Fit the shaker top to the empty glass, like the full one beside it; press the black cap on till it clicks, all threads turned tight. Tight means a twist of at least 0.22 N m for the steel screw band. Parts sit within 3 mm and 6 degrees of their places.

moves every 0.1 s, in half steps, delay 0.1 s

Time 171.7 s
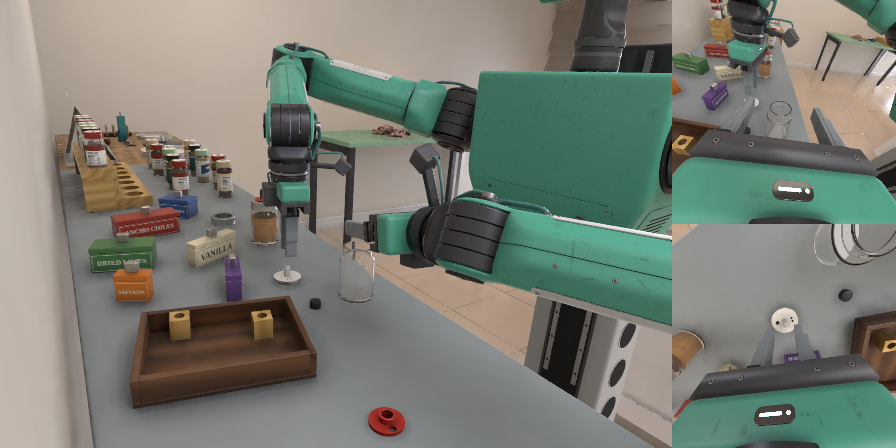C518 R483571436500600500528500404030e477492527 L518547409463522590593501538084e611529300

L499518521
L501506507
hold
hold
hold
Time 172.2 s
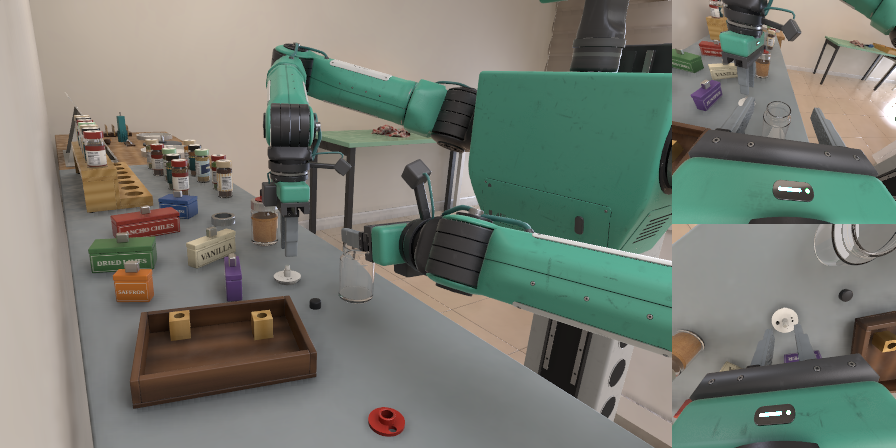C518 R483571436500600500528500404030e477492527 L517550413463521591593500538084e607534302

hold
R503498500 L504498499
hold
R503496500
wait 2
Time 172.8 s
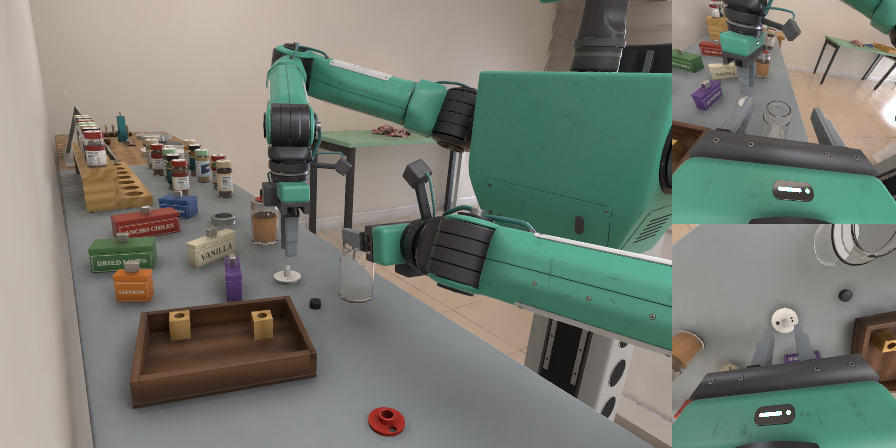C518 R483571436500600500528500404030e477492527 L518550413463521591593500538084e608533301

R500520500 L496520514
R499542498 L488544527
R498550497 L483560534e468536521
R500542497 L483562534
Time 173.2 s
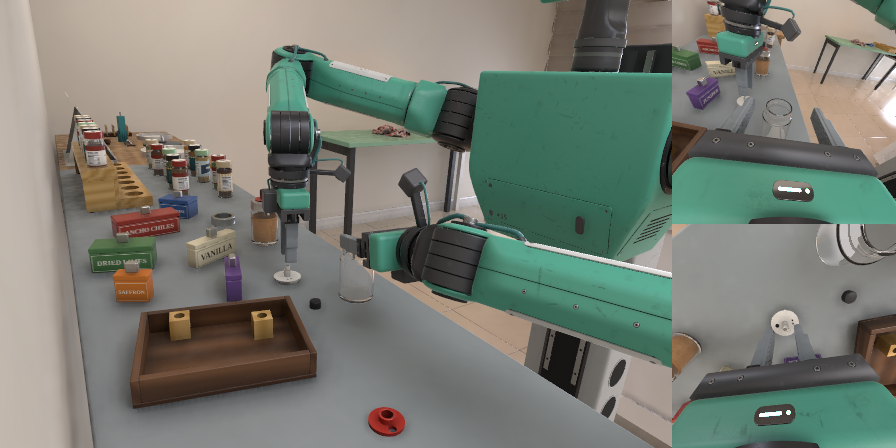C518 R483575436500600500528500404030e476494526 L516555416463521591593500538084e605537303

R503524500 L486556531
L491546527
L493538523
L497530518
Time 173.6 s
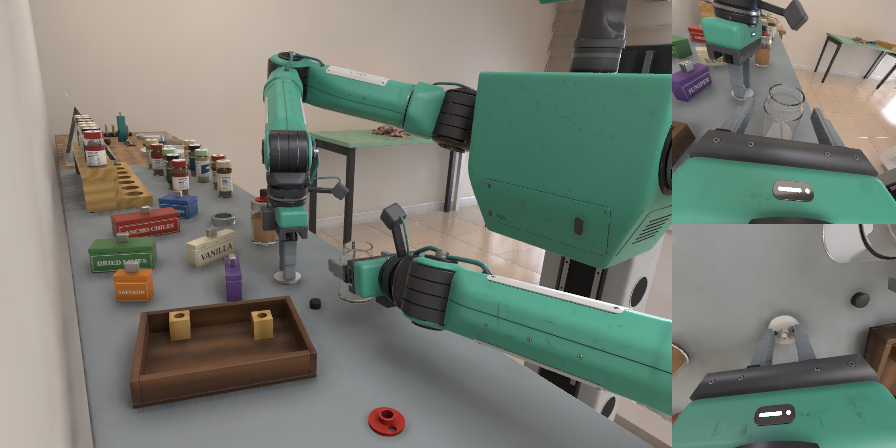C518 R482581436500600500528500404030e475497524 L512567422463521591593500538084e599545308

L499518511
hold
hold
R503498500500500500479 L503498500500498500467
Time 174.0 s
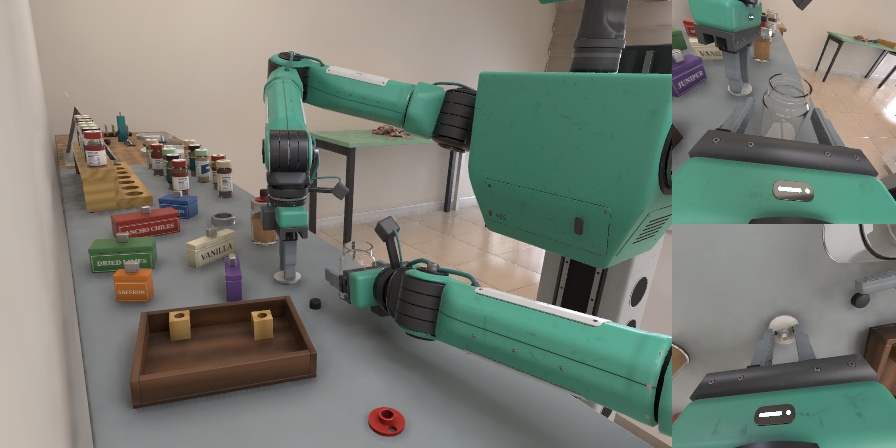C518 R482581436500600500528500404030e475497524 L511572425463521591593500538084e597548310

hold
R502500499
hold
hold
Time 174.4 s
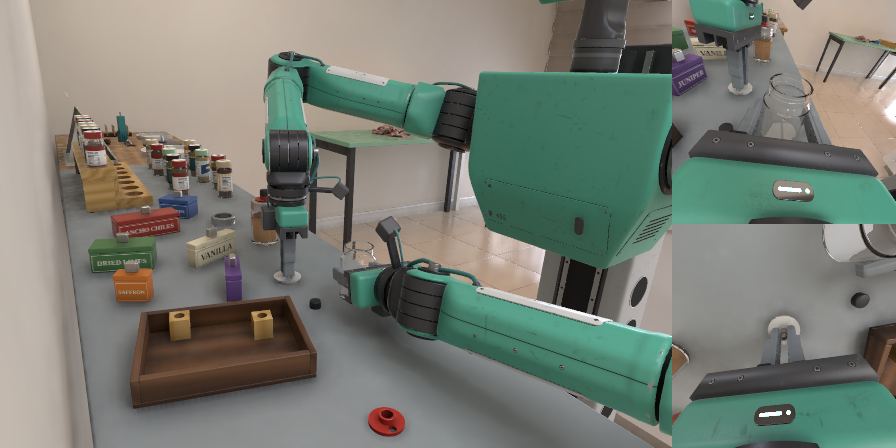C518 R482581436500600500528500404011e475497524 L511572425462521590592500539058e597548310

R503500500500500500497 L502498499500500500493
L502498499500500500504
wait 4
R503464500 L501480507498498501500
R503426500e509468508 L497466515498492501500
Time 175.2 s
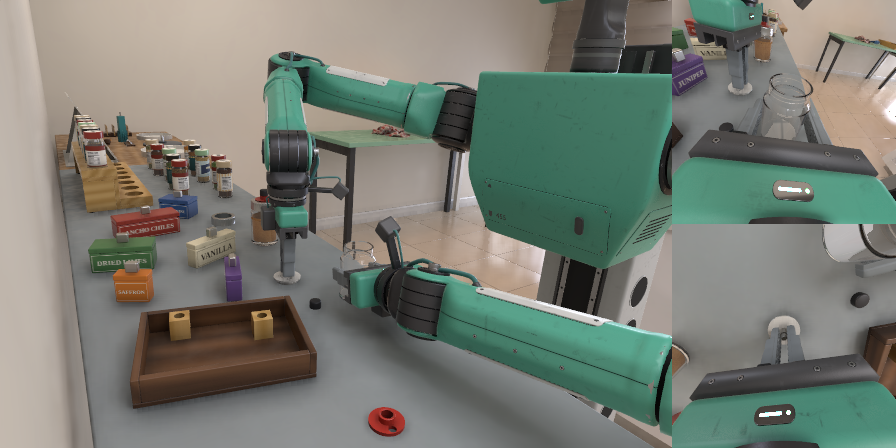C518 R482581436500600500528500404010e475497524 L511572425462521590592499539058e597548310

R503402500e513458510 L491470525500482500500
R506394501e514458512 L489484532500472500500
R511392501 L487494536500466500500
R523400500 L486498537498464501500
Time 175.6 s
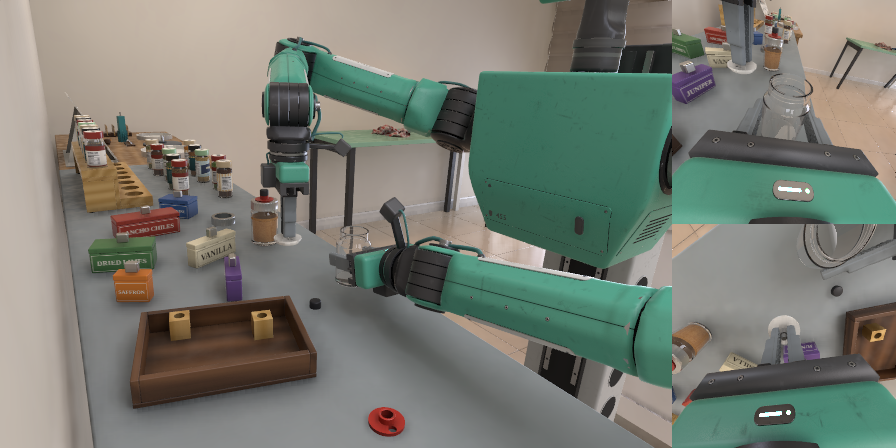C518 R483560436500600499528499404010e478489527 L509567431448521583585500553058e590536310

R557438498 L488506527498472501500
R590478495e502474480 L494514515500482500500
R605506493e498480468 L499520506500490500500
R597520494e496486463 L503520500
